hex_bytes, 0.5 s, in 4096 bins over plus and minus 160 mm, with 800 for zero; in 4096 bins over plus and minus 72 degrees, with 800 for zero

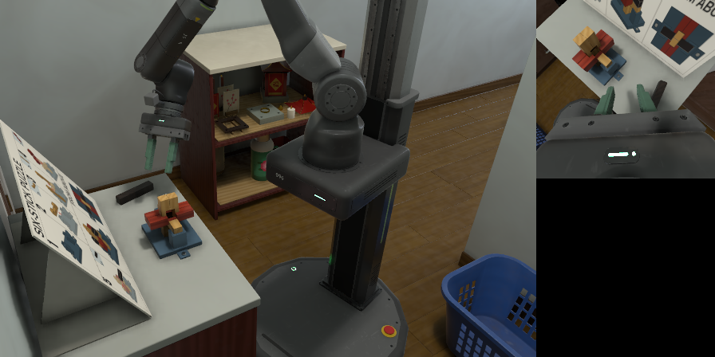R -242 631 988, -14 81 -57, -97 0 23, 40. Camera 738, 2 55 83, 100 -3 0

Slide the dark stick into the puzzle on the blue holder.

477A0285062A98B9FEA3D
